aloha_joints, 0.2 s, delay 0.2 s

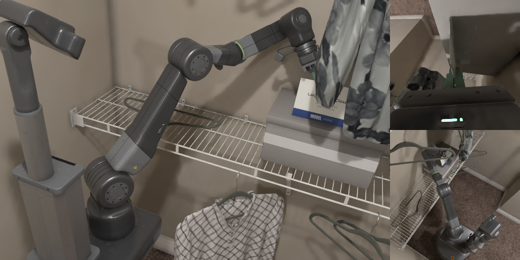R joints 33 45 30 -36 93 48, 511 -511 1323, -19 -57 -80, 98 -2 -22, 2. Torso joints 504. Camera -620 -529 1813, 79 30 -54, 39 -92 6
[0.575, 0.786, 0.529, -0.626, 1.625, 0.845, 0.02, 0.504]

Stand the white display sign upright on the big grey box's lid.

[0.572, 0.786, 0.525, -0.628, 1.630, 0.845, 0.03, 0.504]
